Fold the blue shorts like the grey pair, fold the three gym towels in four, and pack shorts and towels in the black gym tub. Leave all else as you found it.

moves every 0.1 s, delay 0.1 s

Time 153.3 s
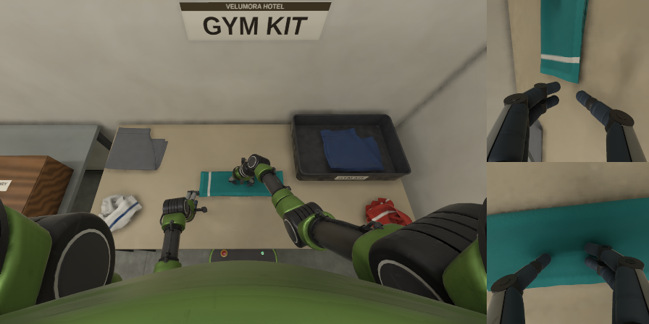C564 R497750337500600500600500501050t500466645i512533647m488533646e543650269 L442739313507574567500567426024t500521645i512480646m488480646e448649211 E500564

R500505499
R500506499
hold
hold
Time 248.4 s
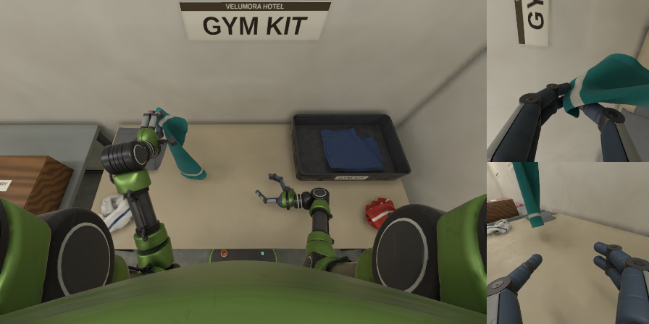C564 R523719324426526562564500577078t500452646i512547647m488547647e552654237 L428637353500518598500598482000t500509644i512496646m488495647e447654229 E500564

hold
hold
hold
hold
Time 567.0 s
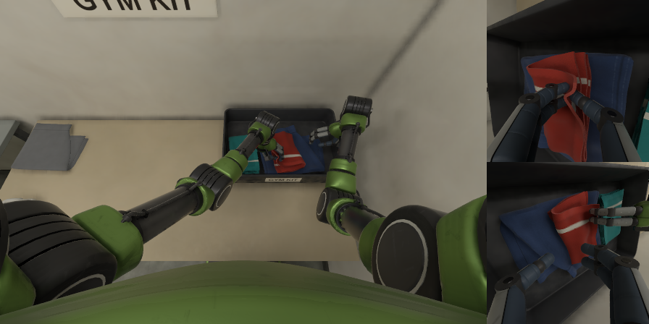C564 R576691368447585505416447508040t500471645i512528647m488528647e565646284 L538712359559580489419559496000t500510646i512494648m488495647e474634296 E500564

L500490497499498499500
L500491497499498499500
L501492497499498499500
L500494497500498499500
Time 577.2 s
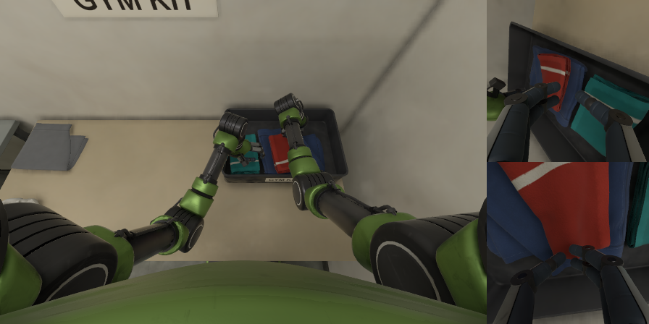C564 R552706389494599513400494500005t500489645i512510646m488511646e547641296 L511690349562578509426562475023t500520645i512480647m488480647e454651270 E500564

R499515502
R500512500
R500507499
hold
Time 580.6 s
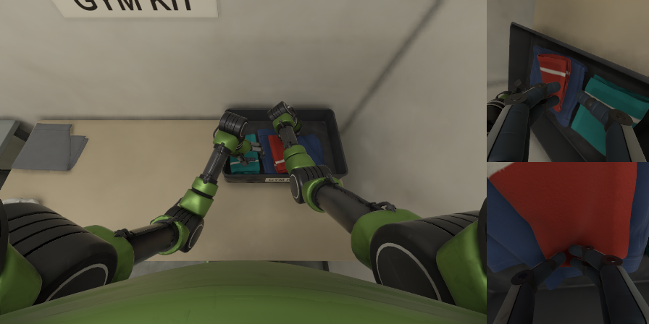C564 R551717391500599515400500500005t500488646i512510646m488510647e545638300 L511689349562578509426562475023t500520645i512480647m488480647e454651271 E500564

R499468498i500503501e500472501 L499469499e501473501
R499466499i500500501e500472501 L499466498e501472502
R500468499t500501500i500499500e500472502 L499469499e501473502
R500471499e500472503 L500471499e501473502
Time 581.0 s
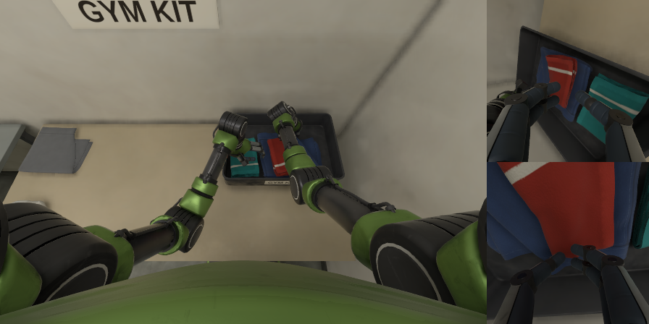C564 R556721389500599515400500500007t500488646i512513647m488511647e550643298 L516693348562578509426562475023t500520645i512480647m488480647e459655270 E500564

R500472499i500498499e500472503 L500473499e501473502
R500473499e500471503 L500473499e501473501
R500473499e500471503 L500474499e500473501
R500474498e500471503 L500475498e500473501
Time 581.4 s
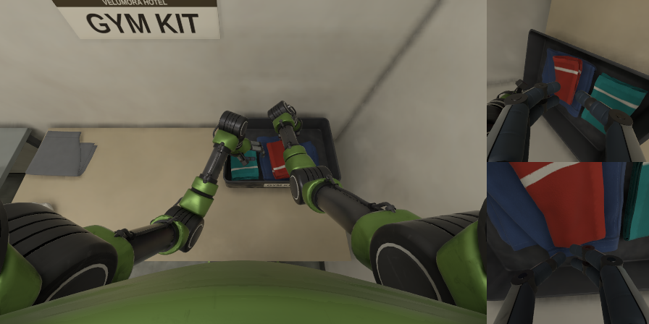C564 R554716390500599514400500500005t500488646i512511647m488511647e549639299 L515688349562578509425562476023t500520645i512480647m488480647e457651271 E500564

R500478499e499470505 L499479498e500473500
R500486498e499477505 L499486499e500481500
L499494499
hold
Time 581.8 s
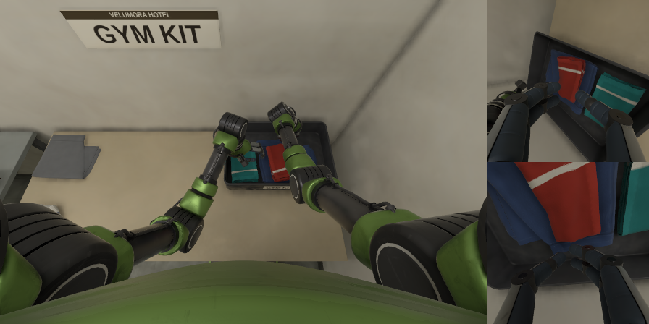C564 R558716391500599515400500501005t500488646i512511647m488511647e552637300 L518689350562578509425562476023t500520645i512480647m488480647e460650272 E500564

L500499499
hold
hold
R499496497499499501500t500499500i500501500 L494499498501498500500t500502500i500499500m500499500
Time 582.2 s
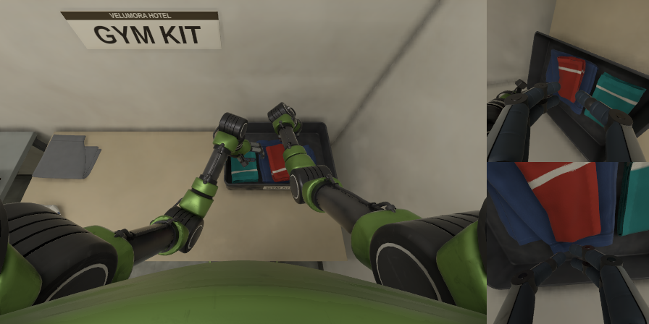C564 R558717391500599515400500500005t500488646i512511647m488511647e552637300 L518689350562578509425562476023t500520645i512480647m488480647e460650272 E500564

R498494494499499502500t500490500i500509500m500509500 L488500498501496500500t500511500i500490500m500490500
R496491490499498504500t500488500i500512500m500511500 L479501498501493499500t500512500i500488500m500489500
R495488487499498506500 L472501498501490498500i500490500
R493484483498497508500 L462502498502487498500
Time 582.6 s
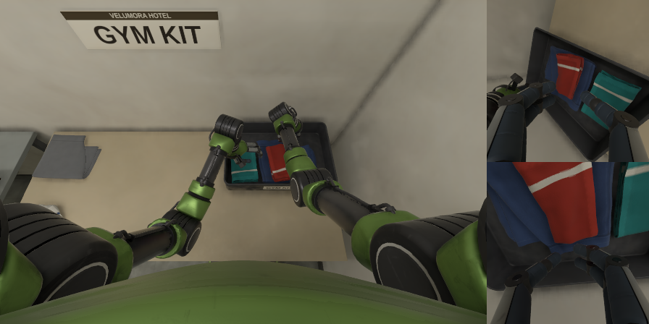C564 R557715389497599513400497499022t500479646i512519647m488519647e552638298 L513690350562578512427563472041t500530646i512472647m488472647e459650269 E500564

R491482479497497509500 L456502497502484498500m500498500
R489482475496496510500 L451503497503482498500
R487482473497496510500 L449503497503481498500
R485485471497495511500 L449504497503481498500
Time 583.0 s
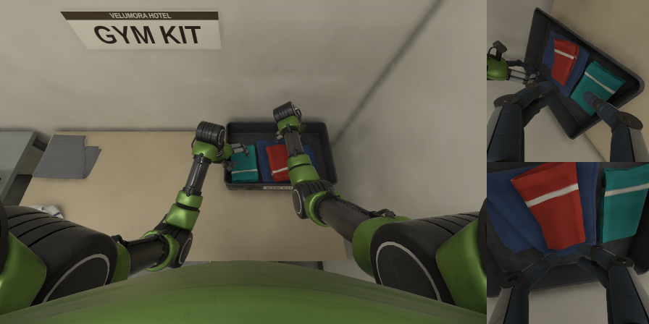C564 R554710382486599510401486495028t500477646i512522647m488522647e554643291 L498691349560575526435565461046t500532645i512469647m488469647e453652261 E500564

R484487470497496511500 L449504498502481497500
R483491468496495511500 L450505498502481497500
R483494468496495511500 L450505498503481498500
R481497466496494511500 L452505498503482499500
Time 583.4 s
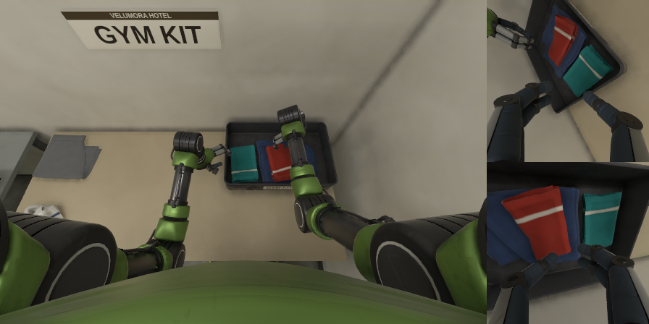C564 R548706372473596505404474491029t500476646i512523647m488522647e556647282 L481692350555572541448569449046t500532645i512469647m488469647e450653252 E500564

R480498465496494512500 L452505498503483499500
R478499463495493512500 L453506499503484499500
R477500462495492512500 L453506499503484499500
R474500461495492511500 L454507500503484499500
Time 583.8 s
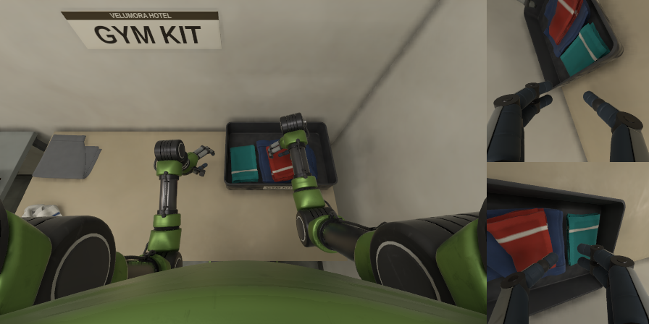C564 R542705362462592499408462486029t500476646i512523647m488522647e557650274 L466694350548570552458571443046t500532645i512469647m488469647e449653245 E500564

R473500459496492511500 L454506501503483500500
R471500457496492511500 L455507501503483500500
R470500456495492511500 L455507501503484500500
R468500456495493511500 L457507501503484499500
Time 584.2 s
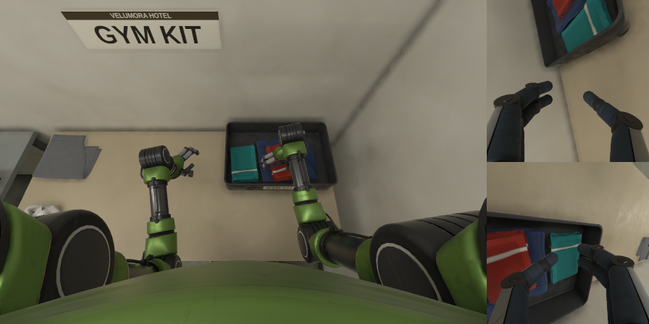C564 R532705348451587490416450480029t500476646i512523647m488522647e557652264 L450696351538568563471573439046t500532645i512469647m488469647e450653242 E500564

R468500457496493511500 L460507501503485499500
R472500461496494510500 L465506501502487500500
R476500466497494509500 L470505501502489500500
R481500473497496507500 L477504501501491500500
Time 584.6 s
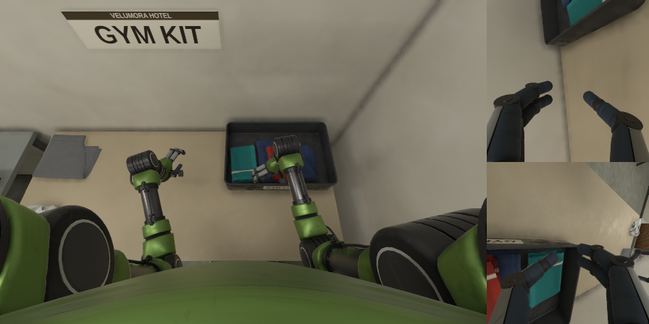C564 R520705332441578481425438476029t500476646i512523647m488522647e558653255 L434699352526565572484576437046t500532645i512469647m488469647e451653241 E500564

R486500479498497505500 L484503501501493500500
R492500488 L491501500501496500500
R497500494
hold
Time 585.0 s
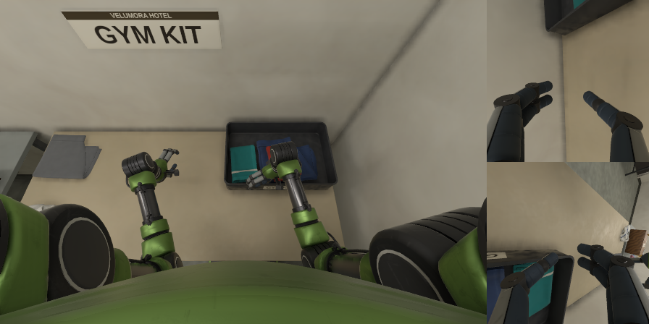C564 R515705325438575477430433475029t500476646i512523647m488522647e559653250 L429700352520564574489577437046t500532645i512469647m488469647e452653242 E500564

R500499499
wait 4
L501500499
hold
hold
L501499499 B500501500
B500505500
B499511500
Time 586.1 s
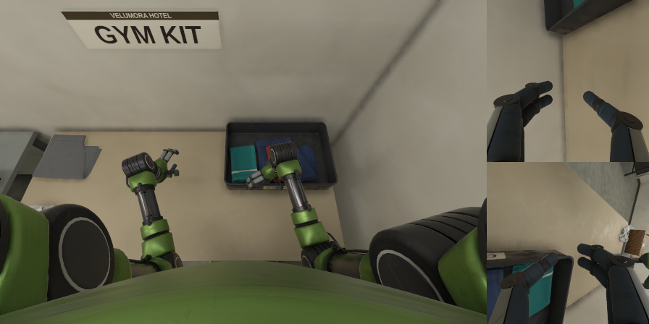C564 R515705325437574477430433475029t500476646i512523647m488522647e559654250 L429700352520564574489577437046t500532645i512469647m488469647e452653242 E500564

B499517500
B499522500
B499527500
B498533501
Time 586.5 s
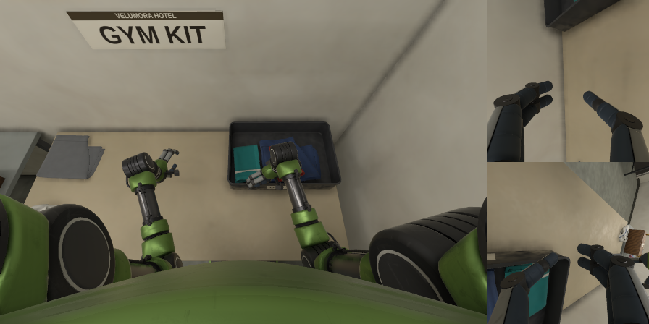C564 R507707323437574477430433475029t500476646i512523647m488522647e550656247 L420702350520564574488577437046t500532645i512469647m488469647e442656239 E500564

B498538501
B497543500
B497547500
B497551500
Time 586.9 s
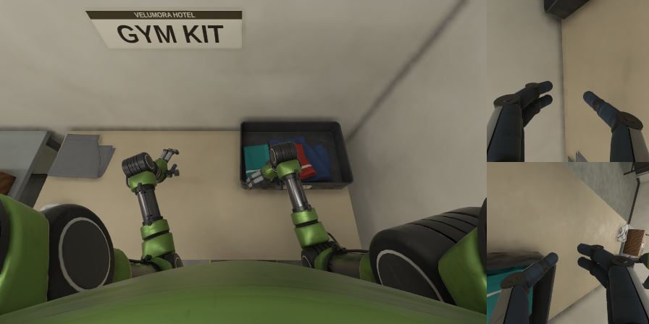C564 R507705324437574477430433475029t500476646i512523647m488522647e550654249 L421700351520564574488577437046t500532645i512469647m488469647e443653241 E500564

B497555501
B497559500
B497562500
B497564500
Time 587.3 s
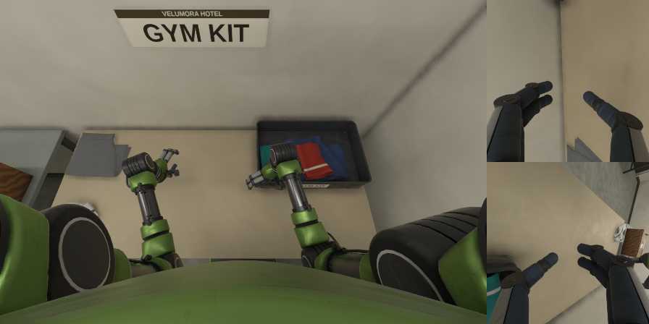C564 R511708322437574476430433474029t500476646i512523647m488522647e555656247 L424703349520564574489577437046t500532645i512469647m488469647e448656238 E500564

B496567501
B496569501
B496570501
B496571500
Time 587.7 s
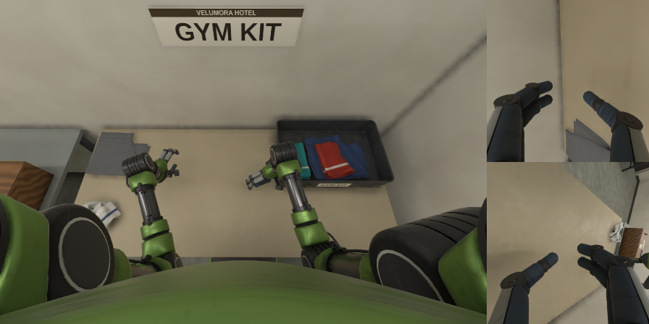C565 R510707320437574477430433475029t500476646i512523647m488522647e554656245 L424702347520564574489577437046t500532645i512469647m488469647e446655236 E500564

B496571500
B496571500
B496571501
B496571501
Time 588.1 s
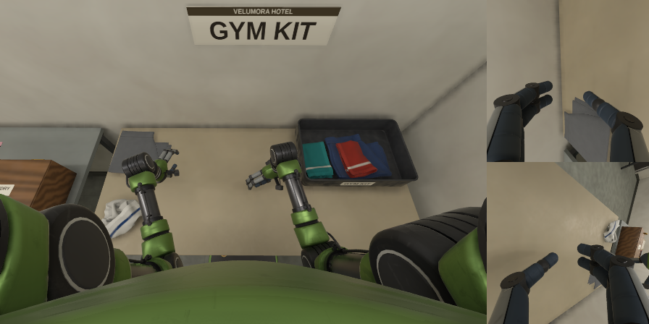C565 R505706321437574477430433475029t500476646i512523647m488522647e548654245 L419701348521564574488577437046t500532645i512469647m488469647e441654238 E500564

B496569501
B496567500
B496565500
B496562500
